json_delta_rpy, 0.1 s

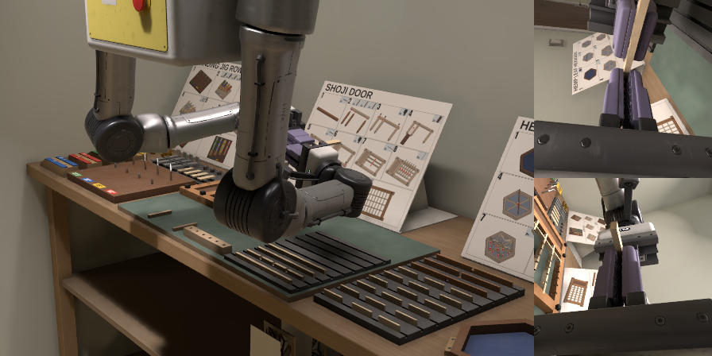R 330 115 192, 1 97 26, 0 -26 97, 4. L 376 140 198, -1 -97 -25, -1 25 -97, 4. Base. Camera -652 -1125 581, 57 78 -27, 80 -59 -1

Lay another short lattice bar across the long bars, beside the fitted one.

{"right": {"grip": 0.21}, "left": {"grip": 0.00}}
